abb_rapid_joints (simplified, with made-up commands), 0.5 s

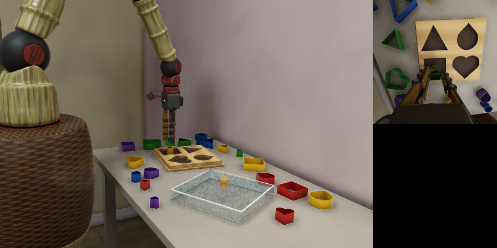R joints -15 25 31 94 0 29 26, 563 140 83, 0 0 -100, -20 -98 0, 31. Torso joints 332. Base. Camera -90 -1054 446, 51 83 -22, 86 -52 2
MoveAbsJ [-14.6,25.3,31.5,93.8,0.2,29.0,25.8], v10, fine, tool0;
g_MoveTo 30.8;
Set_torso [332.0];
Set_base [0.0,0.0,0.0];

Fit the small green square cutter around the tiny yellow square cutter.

MoveAbsJ [-14.5,27.2,32.2,92.8,0.2,27.3,25.7], v50, fine, tool0;
g_MoveTo 28.2;
Set_base [-0.1,-0.2,0.0];
